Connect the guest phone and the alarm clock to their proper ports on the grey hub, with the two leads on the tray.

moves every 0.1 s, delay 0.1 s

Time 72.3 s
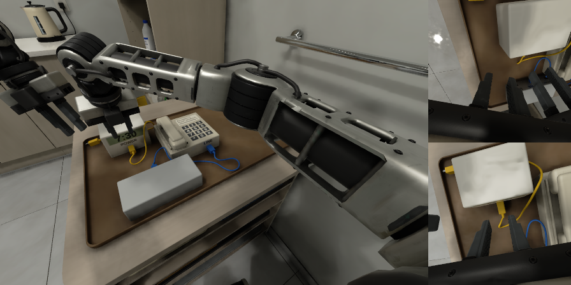C541 R438571339483595527585500553029e518531313 L408566331525596490597476509029e390524264

R505493487 L447502478506534513500
R503498493 L445504489508534512500
L444506498509533511500
L448506504509530509500
L455505507509526507500
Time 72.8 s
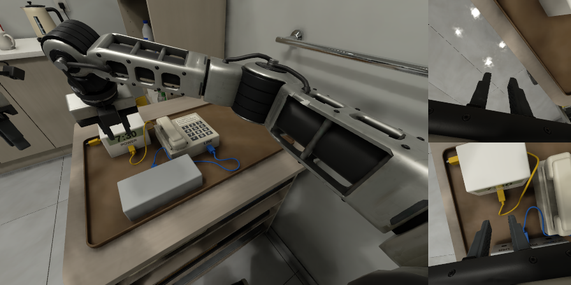C541 R440568334483595527585500553029e519531314 L383567323500600495589498454029e383523255

L468504506507519505500
L481502504504512503500
L492501502502506501500
hold
hold
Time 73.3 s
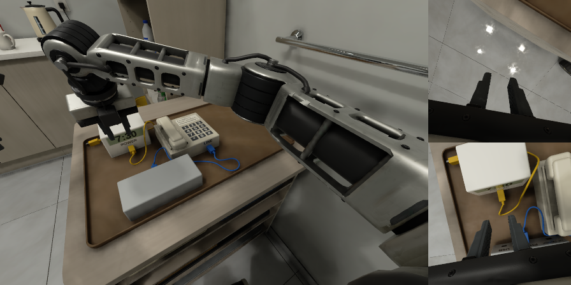C541 R440568334483595526585500553029e519531314 L367569326493599507571510430029e381525251

hold
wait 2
R499499499
hold
R500499499
hold
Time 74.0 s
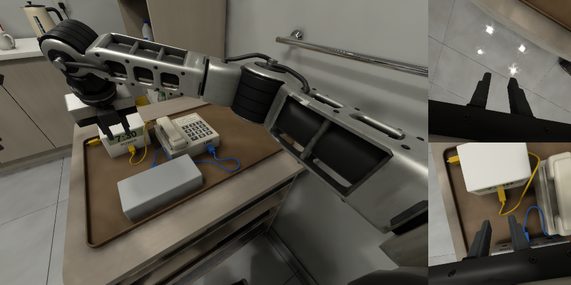C541 R440568334483595526585500553029e519530314 L368569326493599507571510430029e381525251

hold
B500500499
B500500490
B500500473
R501500501 L501500501 B500500455
L502500502 B500500443
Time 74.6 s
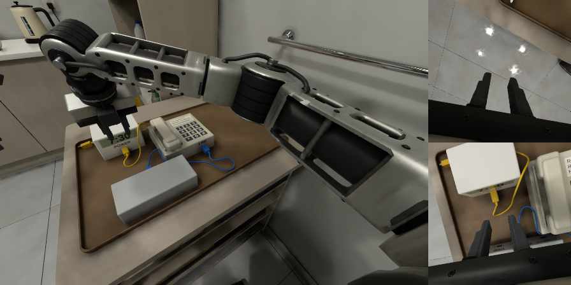C541 R440567334483595526585500553029e519530314 L368569326493599507571510430029e381525251

R501500501 B500500439
B500500444
B500500456
B500500474
R499500499 L499500499
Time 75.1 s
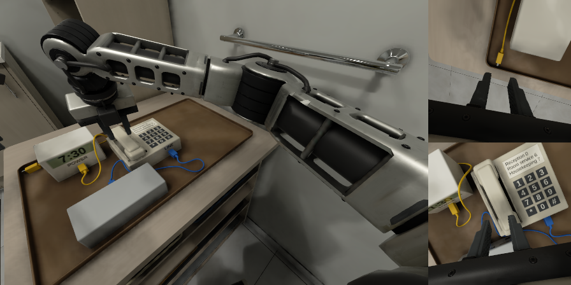C541 R440567334483595526585500553029e519530314 L368569326492599507571510430029e381525251

L498500498
R499500499
hold
hold
hold
L500499502e503504504
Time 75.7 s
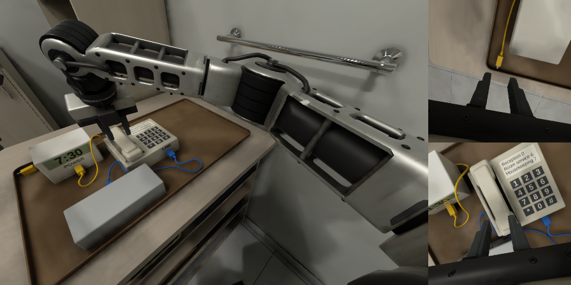C541 R440567334483595526585500553029e519530314 L368569326493599507571510430029e381525251

L501501505
L502509508499500499500
L502518509
L502530507499500499500
L501535505499500499500
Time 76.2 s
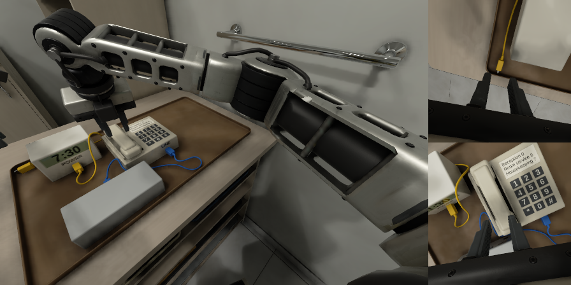C541 R440565334483595526585500553029e519529314 L368572329494600506571509430029e383526255

L501529503499500499500
L501519502
L501509501
hold
hold
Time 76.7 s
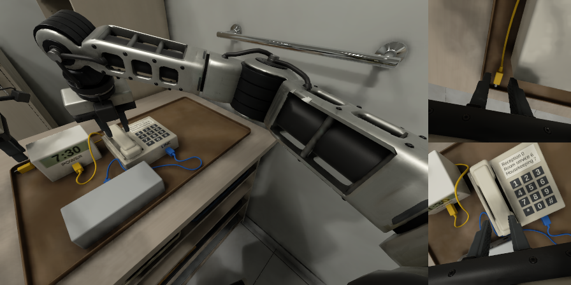C541 R440565334483595526585500553029e519529314 L369583330495600505571507430029e384530257

hold
hold
L499503498502501502500
L499507495505502505495
L498511493508503507500
L499513492509503508500
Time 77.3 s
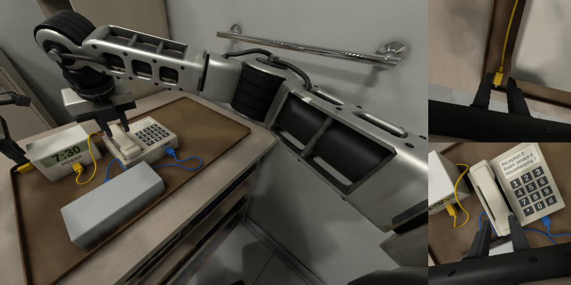C541 R440565334483595526585500553029e519529314 L368585329489599512568516429024e380531250

L500513494507502507500
L500511496505501505500
L500510498503501503500
L500509499501501501497
L499505501
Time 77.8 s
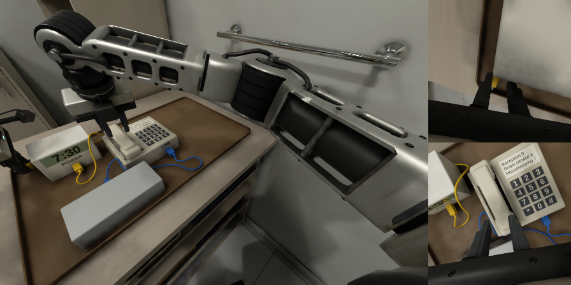C541 R440565334483595526585500553029e519529314 L368591327481596521565528429021e377533243

L498502502
L497501503
L496501504
L495501505
L495502505
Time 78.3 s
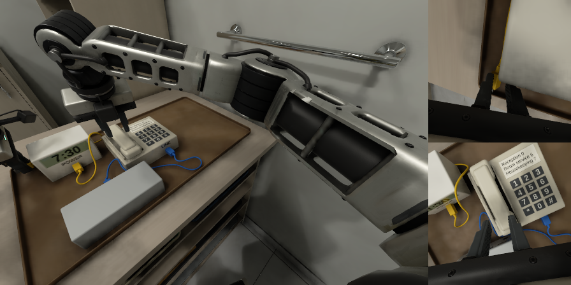C541 R440565334483595526585500553029e519529314 L367591329481596521565528429021e377534245

L496504504
L497504503500500500497
L498504502499500499500
L499505501497500497500
L499505501494500495500
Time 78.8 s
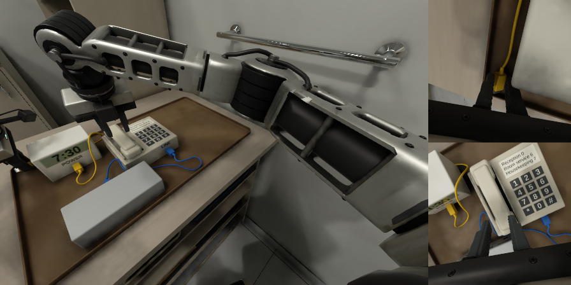C541 R440565334483595526585500553029e519529314 L365592330483597519565525429019e378534248

L499506501492500493500
L499507501490500491500
L499508501490500491500
L499508501491500492500
L500508500493500494481
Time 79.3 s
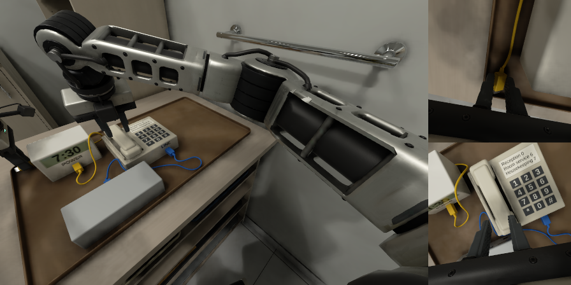C541 R440565334483595527585500553029e519529314 L365592331497600503567504426019e385535260

L500508500
hold
hold
hold
hold
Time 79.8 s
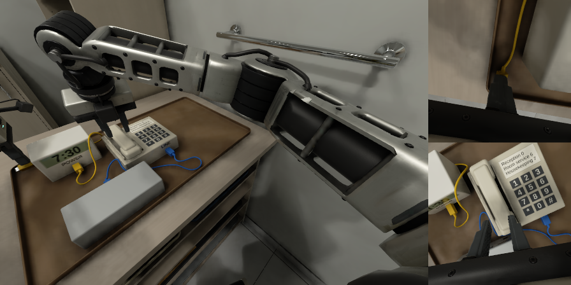C541 R440565334483595526585500553029e519529314 L364591332498600502568503426000e387534262

hold
hold
hold
L504511495
L504507496
L503503497
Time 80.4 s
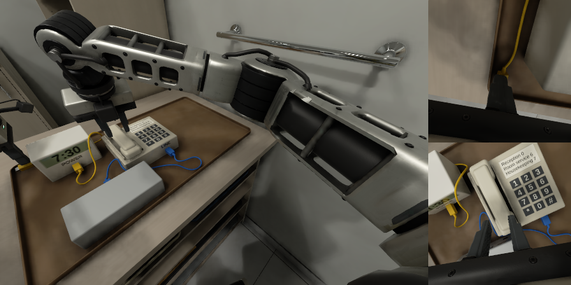C541 R440565334483595526585500553029e519529314 L363591332497600503567504426000e388534262

L502498498498500498511
L502494499501500501500
L503490500505500504515
L505488500507500507500
L506489500508500508506
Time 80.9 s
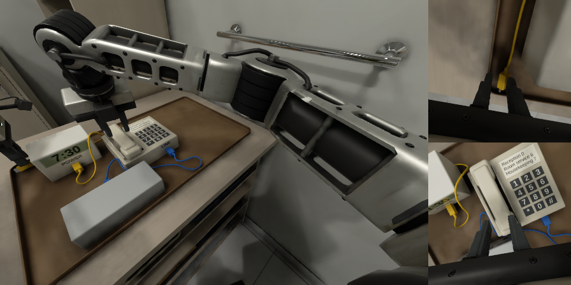C541 R440565334483595526585500553029e519529314 L365588331495600506567508426025e384532257

L505491500507500506500
L503494500505500504500
L502497500503500502500
hold
hold
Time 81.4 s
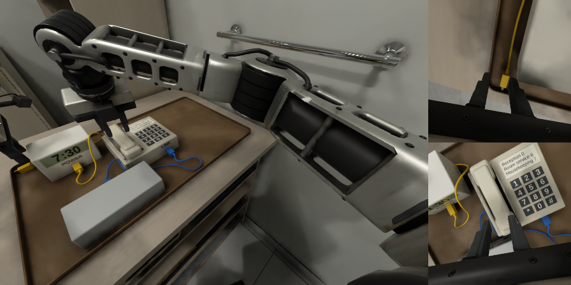C541 R440565334483595526585500553029e519529314 L367584331486598515566521428031e380531251

hold
L500504497501500501497
L501508493502499502492
L502511490503498503500
L502511491503498503500
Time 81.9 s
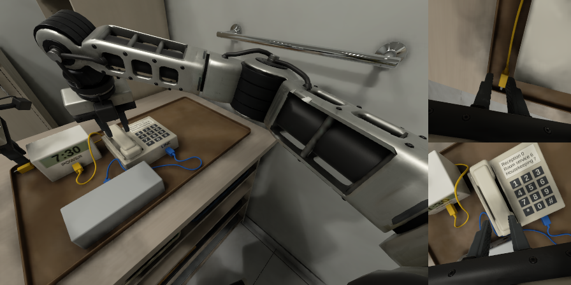C541 R440565334483595526585500553029e519529314 L367586330484597517566524429023e378532247

L501511494502499502500
L500510497501500501500
L500508499
L500505500
L499503501
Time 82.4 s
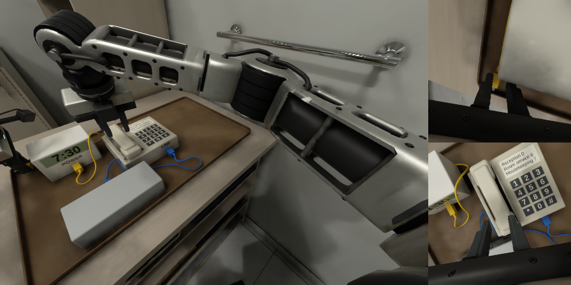C541 R440565334483595526585500553029e519529314 L368591327481596520566527431023e377534244

L498502502
L496501503
L496502504
L496503504499500499500
L497503504498500498500
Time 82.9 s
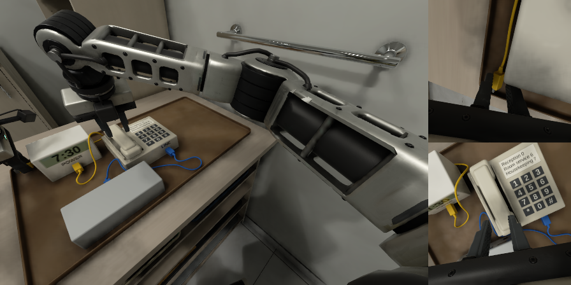C541 R440565334483595526585500553029e519529314 L366592329481596520567527431023e378534246

L497503503498500498500
L498503502498500498500
L499502501498500498500
hold
hold
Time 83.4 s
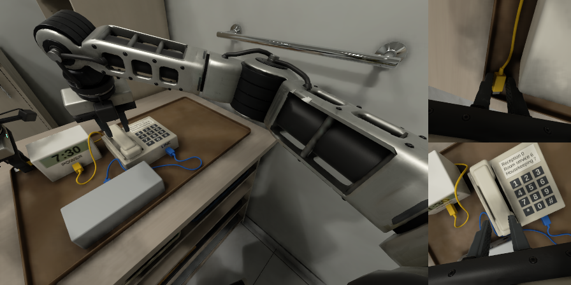C541 R440565334483595526585500553029e519529314 L365593330485598516567522430023e380534249

hold
L500500500500500500495
hold
hold
hold
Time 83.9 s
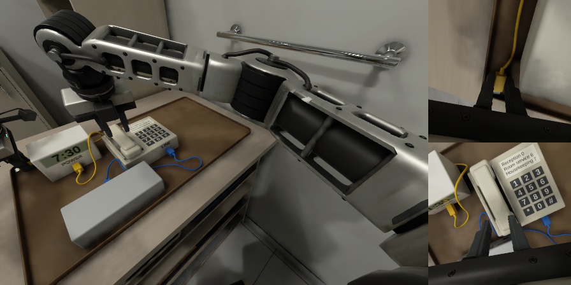C541 R440565334483595526585500553029e519529314 L365593330485598516567522430018e380534249

L500500500499500500500
L500501500498500498500
L499501501496500496500
L499502501494500494500
L500501501493500494500
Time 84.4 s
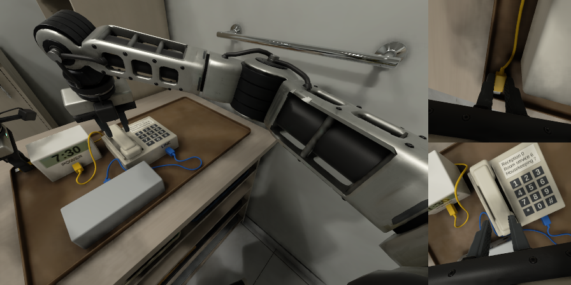C541 R440565334483595526585500553029e519529314 L365593330489599512568516429018e382535253

L500501500493500493500
L500501500494500494500
L500501500495500495500
L500501500496500497500
hold
